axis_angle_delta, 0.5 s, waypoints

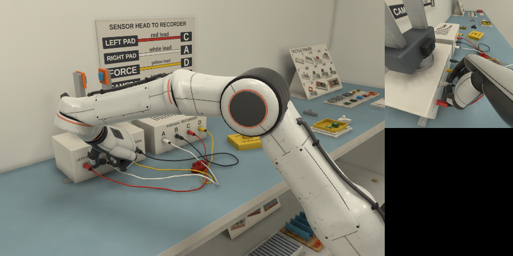R 788 -72 43, 52 -10 -85, -32 -94 -8, 0, tips 22 53 154, 26 80 157, 9 64 89, -14 61 80, -31 59 72. Base. Camera 82 531 488, 51 -79 -35, -84 -54 -1

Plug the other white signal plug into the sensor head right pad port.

position: 0.2 0.0 0.0; rotation: -0.41 -0.41 0.81 0.4; thumb: 0.6 2.3 -1.2; index: 0.5 -2.2 -1.3; middle: 0.0 0.0 0.0; ring: 0.0 0.0 0.1; little: 0.0 0.0 0.1
base: 0.0 0.0 0.0
